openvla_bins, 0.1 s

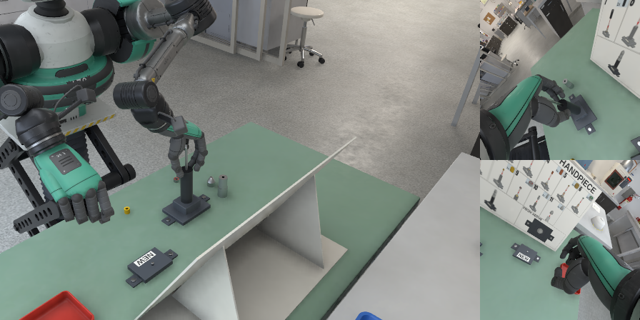R -252 98 743, 1 81 58, 76 37 -53, 11, tips 17 28 106, 18 65 108, 7 43 74, -10 41 66, -21 39 59. L -116 17 940, -7 84 54, -70 34 -62, 26, tips 19 -26 124, 24 -68 125, 5 -65 125, -10 -42 56, -22 -42 51. Base. Camera 656, 6 -83 -55

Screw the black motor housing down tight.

128 128 128 128 128 128 30 128 128 128 128 128 128 128 128 128 128 128 128 128 128 128 128 120 123 126 149 142 105 127 129 128 128 128 128 128 127 128 128 128 130 128 128 129 128 128 128
